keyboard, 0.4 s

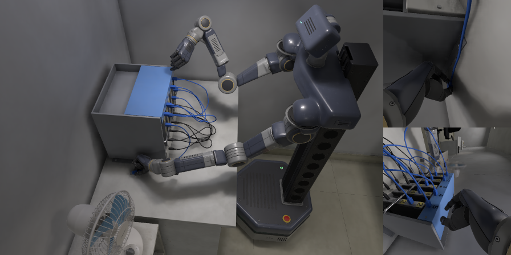R -104 870 1102, -74 67 -3, 0 -5 -100, 9, tips 15 30 124, 15 64 126, 7 43 74, -10 40 66, -21 39 59. L -290 1221 744, -71 68 -19, 27 2 -96, 1, tips 15 -36 124, 16 -59 126, 7 -44 69, -10 -40 61, -21 -40 56. Base. Camera 1234, -1 77 64, 100 2 0

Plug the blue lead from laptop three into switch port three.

R> x1 L> r21 x1 thumb -1 6 3 index -2 -7 2 middle 0 0 -3 ring 0 0 -3 little -1 -1 -3
